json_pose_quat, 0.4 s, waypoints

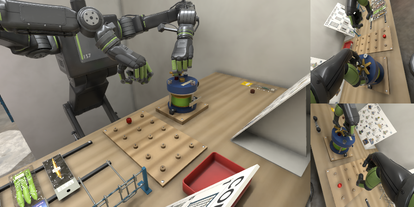R 464 -41 174, 0 0 -100, 77 64 0, 13, tips 18 27 106, 18 67 108, 6 43 74, -10 40 66, -22 39 60. L 468 158 148, 1 1 -100, -50 87 0, 11, tips 17 -26 107, 19 -59 108, 6 -45 63, -10 -43 56, -22 -42 51. Base. Camera 919 -343 408, -67 55 -49, 66 75 -7
{"right": {"position": [0.464, -0.041, 0.174], "rotation": [0.001, -0.425, -0.905, -0.001], "gripper": 0.013, "thumb": [0.018, 0.027, 0.106], "index": [0.018, 0.067, 0.108], "middle": [0.006, 0.043, 0.074], "ring": [-0.010, 0.040, 0.066], "little": [-0.022, 0.039, 0.060]}, "left": {"position": [0.468, 0.158, 0.148], "rotation": [0.008, -0.259, 0.966, 0.004], "gripper": 0.011, "thumb": [0.017, -0.026, 0.107], "index": [0.019, -0.059, 0.108], "middle": [0.006, -0.045, 0.063], "ring": [-0.010, -0.043, 0.056], "little": [-0.022, -0.042, 0.051]}, "base": [0.000, 0.000, 0.000]}

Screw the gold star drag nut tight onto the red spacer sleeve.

{"right": {"position": [0.464, -0.042, 0.174], "gripper": 0.014, "thumb": [0.018, 0.026, 0.106], "index": [0.017, 0.068, 0.108], "middle": [0.006, 0.044, 0.074], "little": [-0.021, 0.039, 0.059]}, "left": {"position": [0.467, 0.157, 0.146], "rotation": [0.004, -0.260, 0.966, 0.006], "gripper": 0.018, "thumb": [0.017, -0.020, 0.107], "index": [0.018, -0.066, 0.108], "ring": [-0.010, -0.043, 0.057], "little": [-0.021, -0.041, 0.052]}}
